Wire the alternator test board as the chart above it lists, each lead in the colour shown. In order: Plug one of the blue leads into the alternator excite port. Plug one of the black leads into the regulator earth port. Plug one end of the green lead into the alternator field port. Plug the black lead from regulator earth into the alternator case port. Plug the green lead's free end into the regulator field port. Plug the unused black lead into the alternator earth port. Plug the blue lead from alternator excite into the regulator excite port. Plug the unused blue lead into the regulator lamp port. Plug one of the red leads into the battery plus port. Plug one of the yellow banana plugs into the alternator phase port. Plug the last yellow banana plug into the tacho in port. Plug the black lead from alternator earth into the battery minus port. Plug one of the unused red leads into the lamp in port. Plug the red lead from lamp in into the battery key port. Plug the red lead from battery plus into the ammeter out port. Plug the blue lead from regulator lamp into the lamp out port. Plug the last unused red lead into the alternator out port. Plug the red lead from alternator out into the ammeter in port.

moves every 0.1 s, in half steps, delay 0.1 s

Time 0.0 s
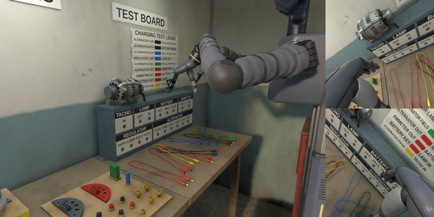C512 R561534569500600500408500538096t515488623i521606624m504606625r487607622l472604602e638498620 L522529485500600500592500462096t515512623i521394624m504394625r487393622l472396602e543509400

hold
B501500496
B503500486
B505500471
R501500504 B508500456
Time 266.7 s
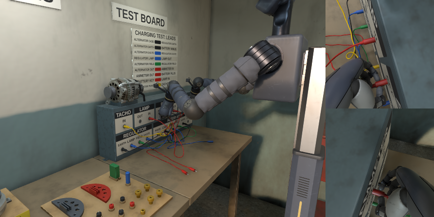C512 R540580624432572489551558563006t512532606i518562609m506545563r490543556l478542551e639540611 L502579574499563578541429558006t516467606i518437608m507455562r490457556l478458551e535549476

R517474500502496499500t504499500i499501499m500498508r500498506l501498505 L507474483500504500500
R523464498502488496500t503500500i500499499m500500506r500499503l501499502 L516466477498512501500
R533458499504478492500t502500500m500501504l500500502 L524464471495520503500t501501500m500501505r500501502l500501501
R542456497508468490500m500500502r500500502l500500502 L537462469492532506500t501502500m500501506r500502506l501502505
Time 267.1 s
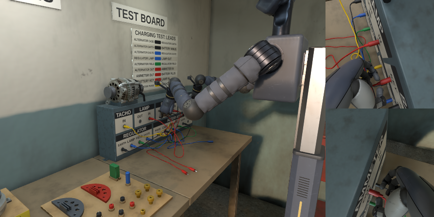C512 R544574624434574486548556568009t516530606i518564608m506543572r490541561l478540555e643537614 L505573569503564577545430556006t516467606i518437607m507455563r490457556l478458551e533548472

R549456497509460489500m500500502e546466531 L550464467489544508500t501502500m500500506r500502504l501503505e478482469
R555460498511454488500m500500501r500500502 L563474471488554511500t501502500m499500506r500503504l501501505e478482469
R559466498514452488500r500500502l501500502 L569486476488560514500m499501505r500502504l500500503
R561476494514454488500r500500502 L572496481489562515500m500501504l500500503
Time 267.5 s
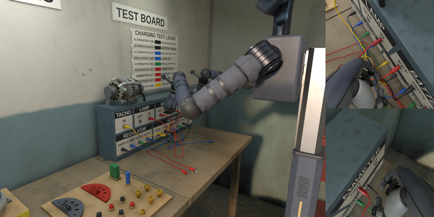C512 R556565623447581474530546584009t517530606i518564608m506543574r490541564l478539557e654530620 L517568562523571567566438542008t517469606i518437607m506456571r490460562l478461557e529545465

R564480494515454490500 L576502486490564514500m500500502
R566486493515454490500r500499501l500500501 L575512489491564516500r500499502
R568492492514454492500r500499501 L573516493494562516500l501500501
R568498492515454494500 L571522497495562518500e497496492
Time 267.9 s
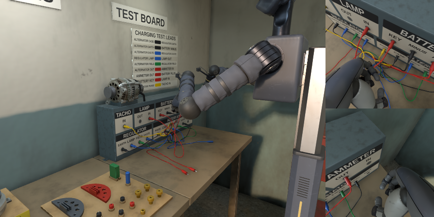C512 R570562621463587468502535594009t517530606i518564608m506543574r490540566l479539559e669525623 L534569559541579546586450510008t517470606i518437607m506456574r490460565l478461559e528545462

R566500493518454495500 L570528500498562518500e497496495
R565504491518454495500 L570532502501562519500
R566506490518454497500 L568538504503562518500
R566506490516456499500 L565542506505562518500
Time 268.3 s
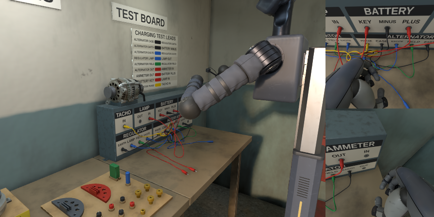C512 R585562620477593470471523593009t517530606i518564608m506543574r490540566l478539560e686517622 L549576558546585525587462469008t517470606i518437607m506456574r490460566l479461560e528545462

R566506490517456500500 L563544507507562517500
R566506490518456502500 L558548510509560516500
R565504491517456503500 L555554513510560515500e506506501
R560502492515458504500 L549560515515562514500e504504502
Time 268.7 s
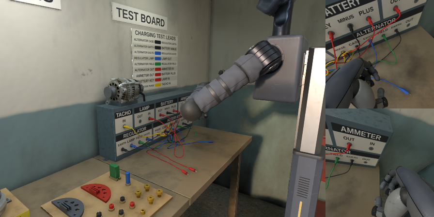C512 R600564618486596477442511581009t517530606i518564608m506543574r490540566l478539560e703503617 L562586559543590509568474431008t517470606i518437607m506456574r490460566l479461560e530547462

R554500494513462505500 L541562517516562513500e503504505
R544496494511470505500 L533566519515560511500e504504509
R534494496508478504500 L525566519516558509500e501498516
R523496498505488504500 L515562519516554506500
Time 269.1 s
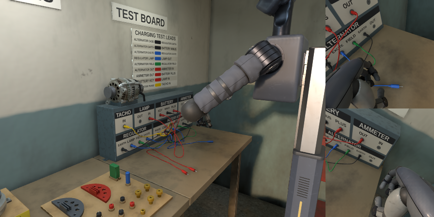C512 R610563617488598483423502564009t517530606i518564608m506543574r490540566l478539560e713489611 L571600563536593500532488406008t517470606i518437607m506456574r490460566l479461560e531547465

R513498498501496502500 L504554519515546504500
R506500498 L498544518512534504500
L495534513508524501500
R500500500 L496522508506514501500
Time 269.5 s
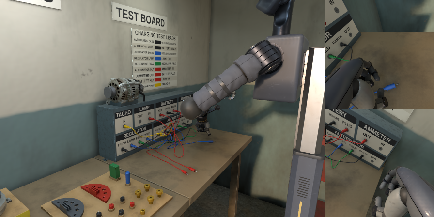C512 R613563617487598484421500561009t517530606i518564608m506543574r490540566l478539560e714487610 L572611566533594499501498400008t517470606i518437607m506456574r490460566l479461560e530545470

L498512504
L498506501
hold
hold
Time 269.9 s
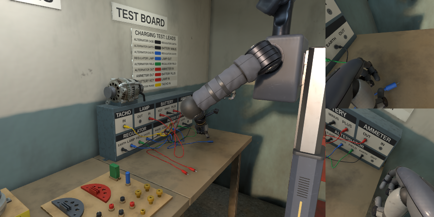C512 R613563616487598484421500561009t517530606i518564608m506543574r490540566l478539560e714487610 L571614567532595499497500400008t517470606i518437607m506456574r490460566l479461560e530546471

hold
L504510499500502500500
L510522500500504500500
L516530501500506500500
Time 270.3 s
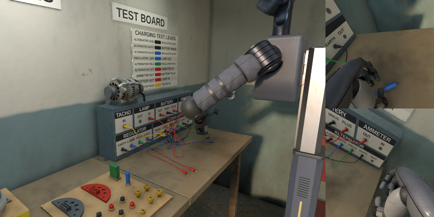C512 R613563617487598484421500561009t517530606i518564608m506543574r490540566l478539560e714487610 L572616567532595498496500400008t517470606i518437607m506456574r490460566l479461560e531546471

L516532501
L513530501500504500500
L510526500
L507518500
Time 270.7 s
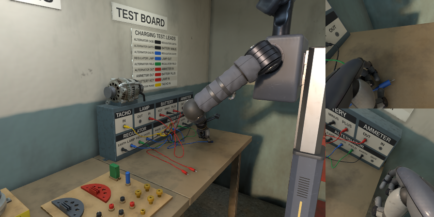C512 R613563617487598484421500561009t517530606i518564608m506543574r490540566l478539560e714487610 L575622568532595497493499400008t517470606i518437607m506456574r490460566l479461560e534549474

L504512499
hold
L500502500
Lt500496500i500504500
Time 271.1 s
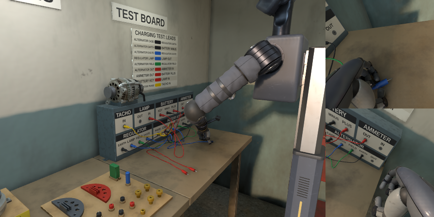C512 R613563617487598484421500561009t517530606i518564608m506543574r490540566l478539560e714487610 L575624568532595497493500400008t517470606i518437607m506456574r490460566l479461560e535550474

Lt500495500
Li500505500
Li501505500
Lt501498498i501504498
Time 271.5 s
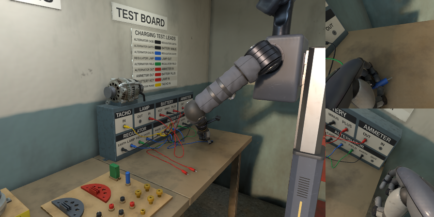C512 R613563616487598484421500561009t517530606i518564608m506543574r490540566l478539560e714487610 L575624568532595497493500400002t517466607i518441608m506456574r490460566l479461560e535550474

Lt502487492i503513491m500500498r500500498l500500498
Lt503478485i504520485m500500497r500500497
Lt502481488i503517488m500500497r500500497l501500497
Lt502485492i503515492m500500497r500500497
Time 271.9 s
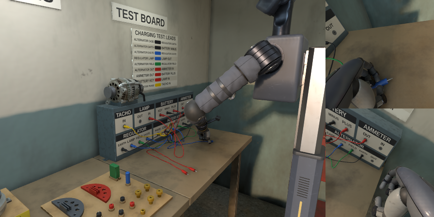C512 R613563617487598484421500561009t517530606i518564608m506543574r490540566l478539560e714487610 L575624568532595497493500400000t518464605i519443606m506456571r490460563l479461557e535550474

Lt501489495i501512495m500500497r500500497l501500498
Lt501490495i502511495m500500497r500500497l500500498
Li502511494m500500497r500500497l500500498
hold
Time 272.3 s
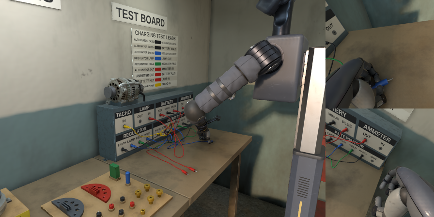C512 R613563617487598484421500561009t517530606i518564608m506543574r490540566l478539560e714487610 L575624568532595497493500400000t517464605i518442607m506456567r490460559l479461554e535550474

Lt502489494m500500497r500499498l500499498
hold
L500494500
L500486500m500499498r499499499l500499498
L500480500
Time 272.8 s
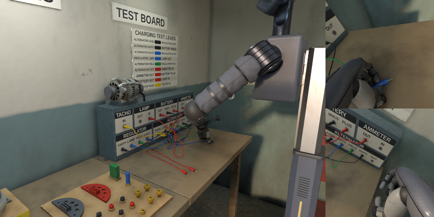C512 R613563617487598484421500561009t517530606i518564608m506543574r490540566l478539560e714487610 L575623568532595497493500400000t518464605i518442607m506456564r491459558l479459553e534549474

L500476500
L500474500r500499499
L500474500
L500482500
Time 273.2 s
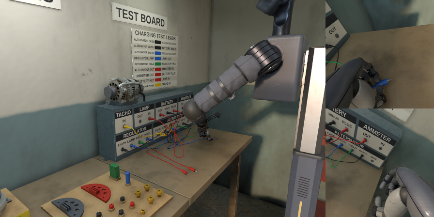C512 R613563617487598484421500561009t517530606i518564608m506543574r490540566l478539560e714487610 L575618568532595497493500400000t518464605i518442607m506455563r490458556l478459551e533548473

hold
hold
hold
L500494497500496500500
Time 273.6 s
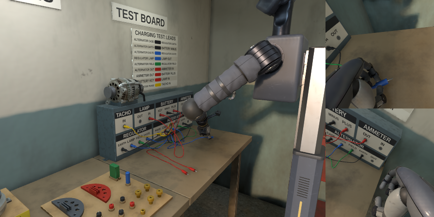C512 R613563617487598484421500561009t517530606i518564608m506543574r490540566l478539560e714487610 L575617568532595497493500400000t518464605i518442607m506455563r490458556l478459551e532547473

L500486493499490498500e495498489
L500476486496480498500
L498464480494470499500
L489450471492458499500
